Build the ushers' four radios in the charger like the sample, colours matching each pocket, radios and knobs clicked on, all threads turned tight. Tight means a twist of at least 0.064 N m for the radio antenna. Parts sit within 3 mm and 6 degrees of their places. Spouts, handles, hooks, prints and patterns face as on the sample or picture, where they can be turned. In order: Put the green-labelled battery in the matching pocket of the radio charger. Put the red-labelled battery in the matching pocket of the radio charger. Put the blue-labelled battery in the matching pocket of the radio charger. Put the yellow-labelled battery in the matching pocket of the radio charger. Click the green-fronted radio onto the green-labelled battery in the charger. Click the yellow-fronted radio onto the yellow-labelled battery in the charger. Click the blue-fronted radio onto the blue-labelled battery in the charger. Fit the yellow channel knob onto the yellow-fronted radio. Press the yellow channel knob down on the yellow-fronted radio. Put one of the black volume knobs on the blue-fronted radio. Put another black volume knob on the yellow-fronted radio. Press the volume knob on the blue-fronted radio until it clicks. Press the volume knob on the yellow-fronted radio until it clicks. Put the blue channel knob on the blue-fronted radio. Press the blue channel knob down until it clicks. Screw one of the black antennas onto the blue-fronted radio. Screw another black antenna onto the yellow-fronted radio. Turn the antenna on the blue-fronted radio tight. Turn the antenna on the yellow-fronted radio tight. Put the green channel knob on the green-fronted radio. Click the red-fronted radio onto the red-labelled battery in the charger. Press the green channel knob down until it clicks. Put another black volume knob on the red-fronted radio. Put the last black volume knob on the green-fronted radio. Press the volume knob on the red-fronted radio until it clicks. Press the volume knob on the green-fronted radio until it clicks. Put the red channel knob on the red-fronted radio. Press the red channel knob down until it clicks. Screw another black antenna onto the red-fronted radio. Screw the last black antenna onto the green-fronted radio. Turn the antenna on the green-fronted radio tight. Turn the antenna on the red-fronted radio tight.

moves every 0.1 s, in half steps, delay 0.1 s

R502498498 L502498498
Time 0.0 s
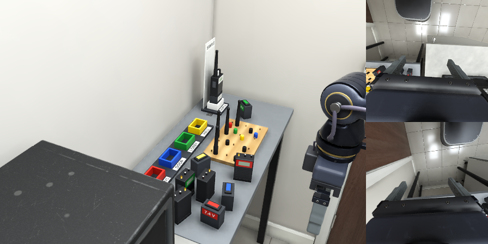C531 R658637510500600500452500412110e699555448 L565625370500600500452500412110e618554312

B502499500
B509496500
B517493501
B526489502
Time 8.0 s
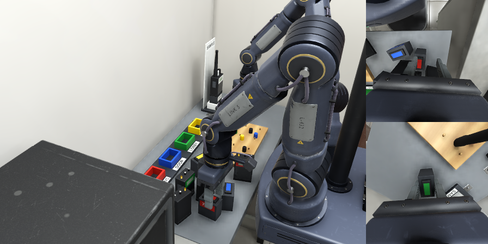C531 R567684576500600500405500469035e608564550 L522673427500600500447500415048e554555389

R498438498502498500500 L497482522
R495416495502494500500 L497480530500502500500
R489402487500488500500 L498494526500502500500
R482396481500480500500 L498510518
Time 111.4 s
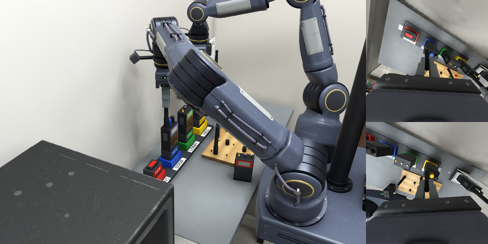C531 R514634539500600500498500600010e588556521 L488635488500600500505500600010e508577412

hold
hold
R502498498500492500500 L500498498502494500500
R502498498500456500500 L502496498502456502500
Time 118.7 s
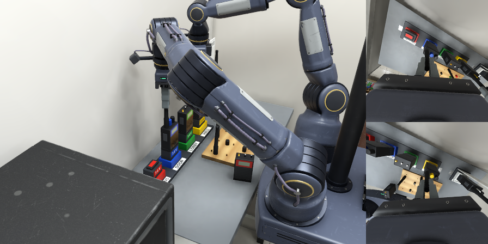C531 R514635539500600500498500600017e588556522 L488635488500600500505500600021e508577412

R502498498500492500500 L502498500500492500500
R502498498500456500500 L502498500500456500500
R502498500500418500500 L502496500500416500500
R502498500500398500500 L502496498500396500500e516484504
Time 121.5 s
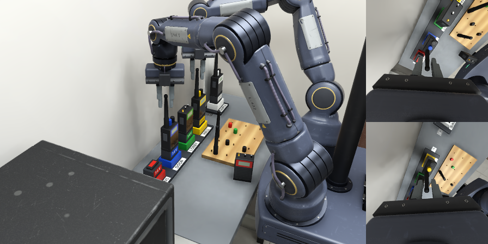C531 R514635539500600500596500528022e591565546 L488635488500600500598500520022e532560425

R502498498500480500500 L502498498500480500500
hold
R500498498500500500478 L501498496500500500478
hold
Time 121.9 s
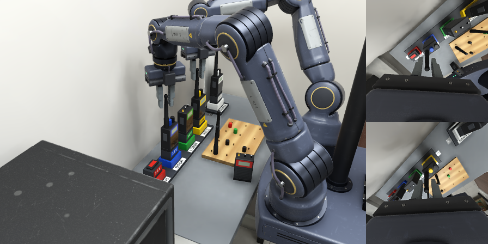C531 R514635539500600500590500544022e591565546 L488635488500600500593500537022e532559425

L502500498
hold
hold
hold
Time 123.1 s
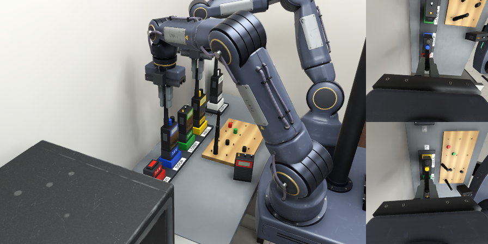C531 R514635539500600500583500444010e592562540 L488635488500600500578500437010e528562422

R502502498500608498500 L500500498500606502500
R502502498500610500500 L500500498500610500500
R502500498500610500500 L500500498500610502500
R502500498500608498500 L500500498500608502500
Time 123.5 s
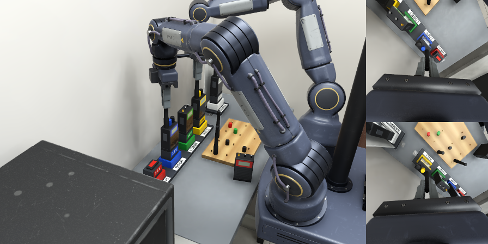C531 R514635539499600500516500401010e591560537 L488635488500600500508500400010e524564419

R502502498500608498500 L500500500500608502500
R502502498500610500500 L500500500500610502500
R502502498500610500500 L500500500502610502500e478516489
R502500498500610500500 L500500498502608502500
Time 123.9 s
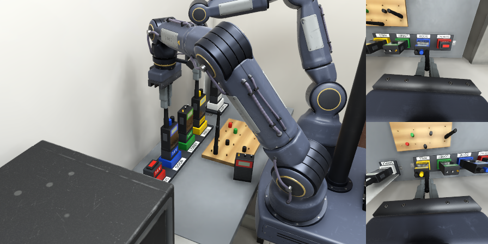C531 R514635539499600500439500421010e591559533 L488635488500600500433500426010e520567417

R502500498498610500500 L500500500502608502500
R502500498498610500500 L502500500500610502500
R502502498500608500500 L502500500500610502500
R502502498500608500500 L500500500502608500500
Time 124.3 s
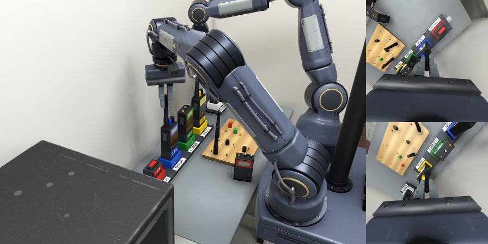C531 R514635539500600500400500490010e590558529 L488635488500600500400500498010e516569415

R502500498498610500500e494498490 L500500500502610500500e476520490
R502500498500610500500 L502500500502610502500
R502500498500610500500 L502500500502610502500
R502500500500608500500 L502500498502608500500
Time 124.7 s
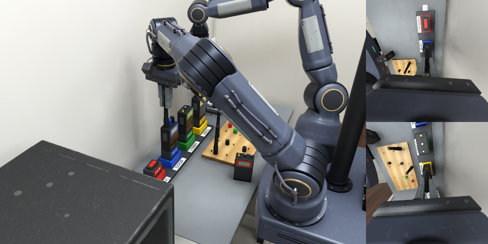C531 R514635539500600500426500567010e589557526 L488635488500600500431500572010e512573413

R502500500500604500500 L502500500500604500500
R502500498500586500500 L502500500500584500500e480520496
R502500498500562500500 L502500498500562500500
R502500500500536500500 L502500498502536500500
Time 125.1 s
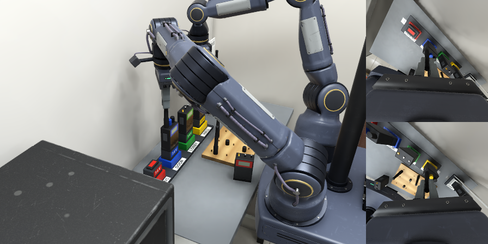C531 R514635539500600500486500599010e588556522 L488635488500600500493500600010e508577412

R502500500500516502500 L502500498500516500500
hold
hold
hold
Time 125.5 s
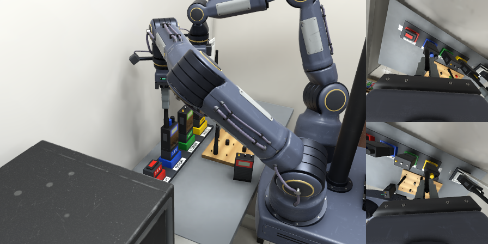C531 R514635539500600500498500600010e588556522 L488635488500600500505500600010e508577412

R502500498500500500512 L502500500500500500512
hold
hold
hold
hold
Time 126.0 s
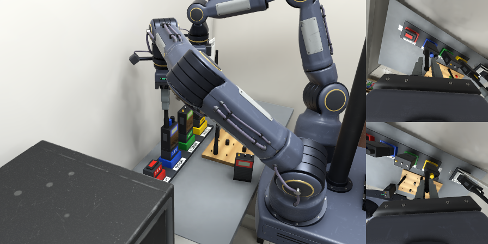C531 R514635539500600500498500600018e588556522 L488635488500600500505500600022e508577412

hold
R502498498500476500500 L502498498500476500500
R502498498500434500500 L502498498500434500500
R502498500500404502500 L502496498502406500500
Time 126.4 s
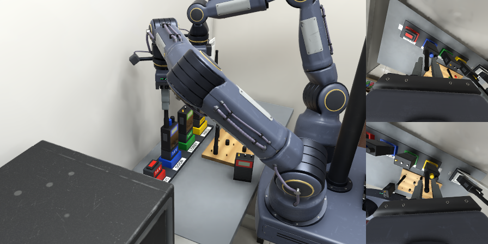C531 R514635539501600500485500599022e588556523 L488635488500600500492500600022e509576413

R502498500500394502500 L502496498500394500500e518484504
R502498498500396500500 L502498498500396500500
R500498498500396500500 L502498500500396500500
R500498498500394500500 L502498500500394500500
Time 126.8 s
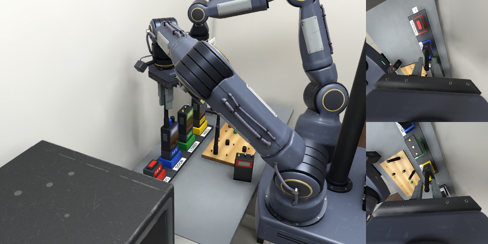C531 R514635539500600500419500559022e589557527 L488635488500600500424500565022e514572414

R502498500500396500500 L502498498500396500500
R502498500500394500500 L502500498500396500500e513490507
R502498498500396502500 L502500498500396500500
R502500498500394500500 L502498498500394500500
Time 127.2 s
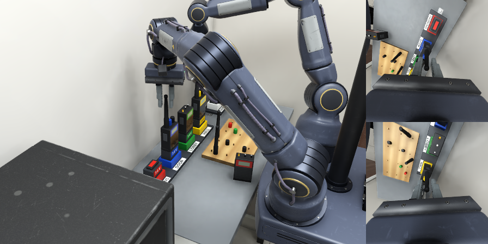C531 R514635539500600500401500484022e590558531 L488635488500600500400500492022e517569416

R502500498500396500500 L502498498500396500500
R502500498500394500500 L500498498500394500500
R502498498500394500500 L500498500500394500500
R502498498500394500500 L502498500502394500500e512492509
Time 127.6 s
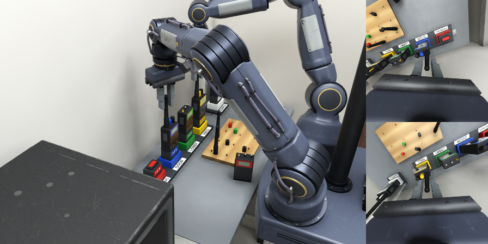C531 R514635539500600500441500419022e591560534 L488635488500600500435500424022e521565418

R500500500500394500500 L502498498502394500500
R500500498500394500500 L503500497500394500500
R502498498500394500500 L502500498500396500500
R502498498500394500500 L502498500500396500500
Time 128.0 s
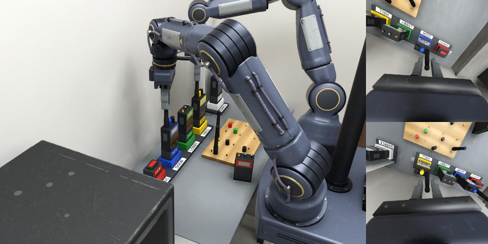C531 R514635539500600500518500402022e591561538 L488635488500600500510500400022e525563420

R502498498500396502500 L502498498500396500500
R502498498500396502500 L500498498500396500500
R502498500502396500500 L502498498502396500500e508494508
R500500498502396500500 L502498498502396500500
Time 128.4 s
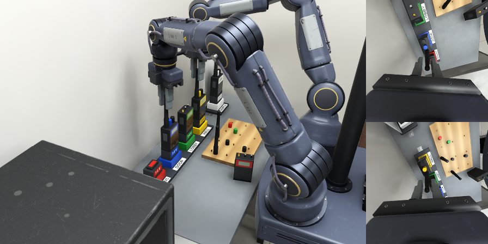C531 R514635539500600500583500444022e591563541 L488635488500600500578500437022e528561422

R500500498500396500500e499514524 L500500498500396500500
R502500498500394500500 L502500498500394500500
R502498500500394500500 L502498500500394500500
R502498498500418500500 L502498498500418500500
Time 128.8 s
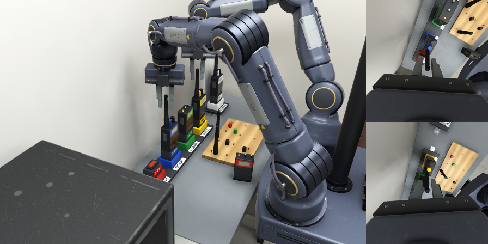C531 R514635539500600500598500519022e591565546 L488635488500600500599500511022e532560425

R502498498500462500500 L502500498500462500500
hold
hold
R502500498500500500478 L500498498500500500478
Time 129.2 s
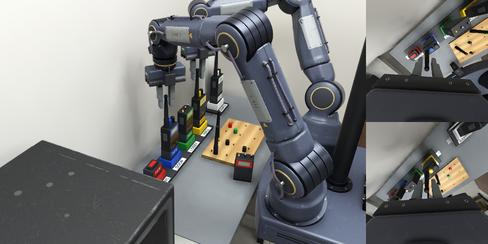C531 R514635539500600500589500545022e592566546 L488635488500600500593500537022e532560425

hold
R500498498
hold
hold
R502498498
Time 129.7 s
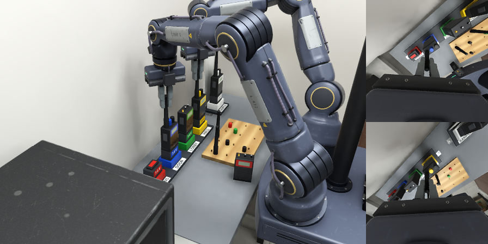C531 R514635539500600500589500545010e591566546 L488635488500600500593500537010e532560425

hold
hold
R502498498500526500500 L503498497500526500500
R502500498500568500500 L503500497500568500500
R502500498500598500500 L500500498500598500500
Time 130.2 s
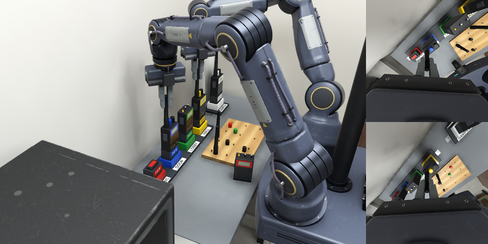C531 R514635539500600500597500523010e592565545 L488635488500600500599500515010e532560424

R502500498500610500500 L500500498500608500500
R500500498500610500500 L500500498500608500500e478510487
R500500498500610500500 L500500498500612502500
R500500498500610500500 L500500498500612502500
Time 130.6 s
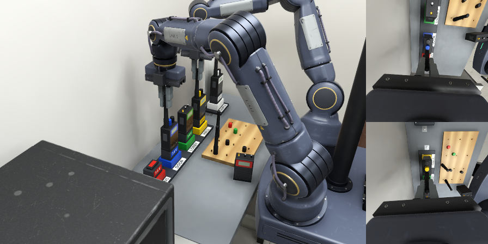C531 R514635539500600500583500445010e591563541 L488635488500600500578500438010e528562422

R500500498500608500500 L500500498500608502500
R500500498500610500500 L500500498500608502500
R502500498500610500500 L500500498500610502500
R502500498500610500500 L500500498500610502500e478514489
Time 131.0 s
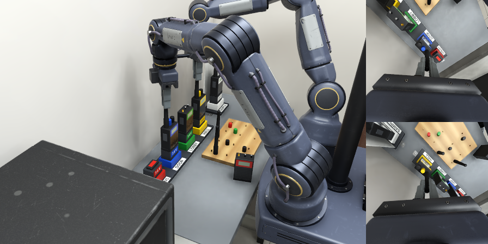C531 R514635539500600500516500401010e591561537 L489635488500600500508500400010e524563420

R502500498500610500500 L500500498500608502500
R500500500500608500500 L500500500500608500500
R502500500500608500500 L500500500500610502500
R502500500500610500500 L500500500502610502500
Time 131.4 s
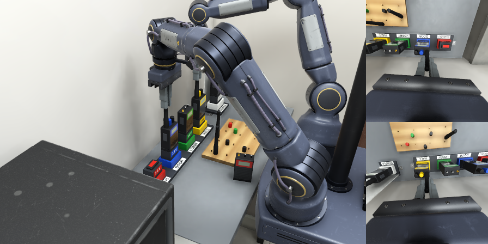C531 R514635539500600500439500421010e590559534 L488635488500600500433500426010e520566417

R502500498500608500500 L500500500502608502500
R502500498500610500500 L502500500502608502500
R502500498500608500500 L502500500502608502500e478518489
R502500500500610500500 L502500500502610502500
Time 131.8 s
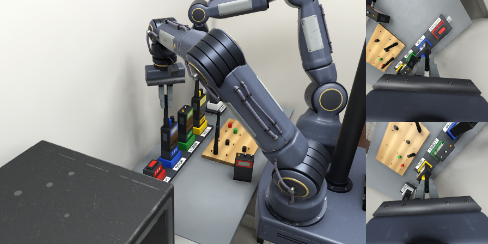C531 R514635539500600500400500491010e590558530 L488635488500600500400500499010e516569415

R502500500500608500500 L500500500502608500500
R502500498500610500500 L502500500500610500500
R502500498500610500500 L502500500500608502500
R502500498500610500500 L502500500502608500500
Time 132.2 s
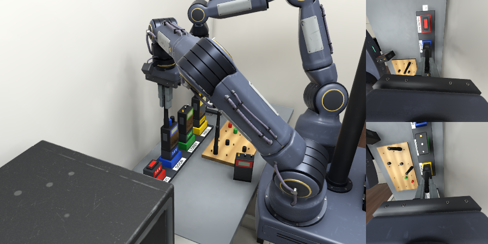C531 R514635539500600500425500566010e589557526 L488635488500600500430500571010e512573414

R502500500500610500500e492498488 L502500500502610500500e475524492
R502500500500596500500 L502500500500598500500
R502500500500576500500 L502500500500576500500
R504500499500550500500 L502500498500550500500
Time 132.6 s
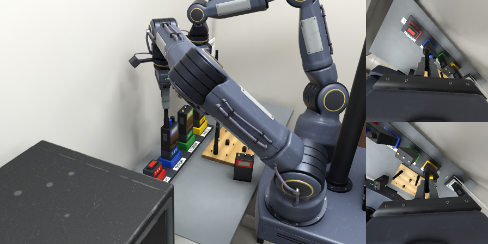C531 R514635539500600500486500599010e588556523 L488635488500600500493500600010e508577413

R504500499500524500500 L504500499502524500500
R502500498500508500500 L502500498500508500500
L502500500
L502500500500500500500
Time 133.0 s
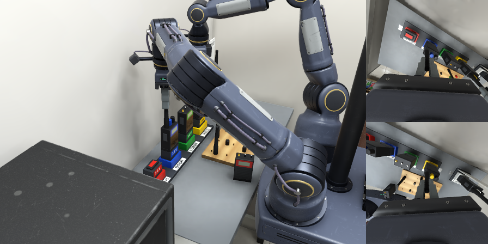C531 R514635539500600500498500600010e588556522 L488635488500600500505500600010e508577412

R502500500500500500500
hold
R504500501500500500512 L502500498500500500512
hold
hold
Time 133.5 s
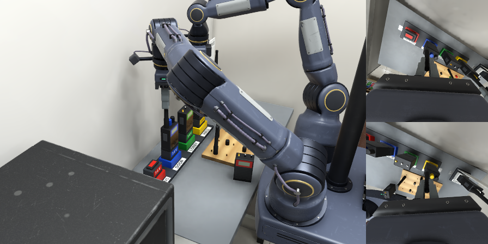C531 R514635539500600500498500600015e588556522 L488635488500600500505500600014e508577412

hold
R500498498
hold
R502498498500476500500 L502498500500476500500
R502496498500434500500 L502498500500434500500
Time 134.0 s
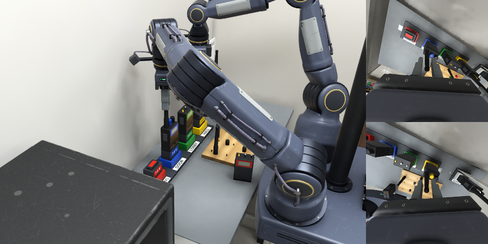C531 R514635539500600500496500600022e588556523 L488636488500600500503500600022e508577412

R502496498500402500500 L502496498502402500500
R502498500500394500500 L502496498502394500500e516484504
R502498498500394500500 L502498498500394500500
R502498498500392500500 L502500500500392500500
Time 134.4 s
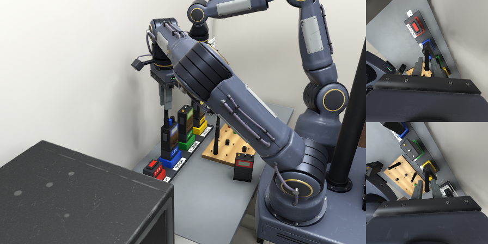C531 R514635539500600500431500573022e589557526 L488635488500600501437499577022e512573413

R502498500500392502500 L502498500500392500500
R502500500500392502500 L502498498500392500500
R502500498500392500500 L502498498500392500500e514490509
R500500498500390500500 L502498498500390500500
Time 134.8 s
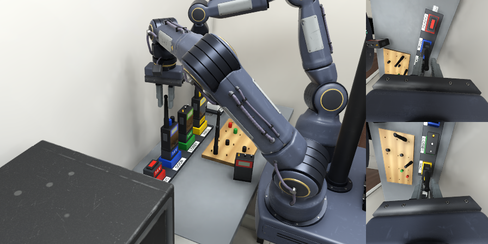C531 R514635539500600500400500499022e590558530 L488635488499600500400499507022e517569415

R500498498500394500500 L502498498500392500500
R502498498500394500500 L502498498500394500500
R502498498500414500500 L502500498500416500500
R502500498500460500500 L502498500502460500500
